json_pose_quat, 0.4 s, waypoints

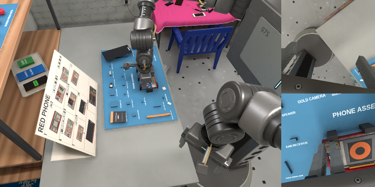R 456 -266 49, 0 0 -100, -8 -100 0, 8. L 402 189 245, 0 0 -100, 59 -81 0, 110. Base. Camera 623 349 836, -14 -58 -80, -97 23 0
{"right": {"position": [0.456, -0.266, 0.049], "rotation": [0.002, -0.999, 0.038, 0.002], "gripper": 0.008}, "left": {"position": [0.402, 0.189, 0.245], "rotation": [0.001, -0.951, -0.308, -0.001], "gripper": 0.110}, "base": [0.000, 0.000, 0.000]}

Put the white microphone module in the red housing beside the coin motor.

{"right": {"position": [0.456, -0.267, 0.049], "rotation": [0.000, -0.999, 0.038, -0.003], "gripper": 0.023}}
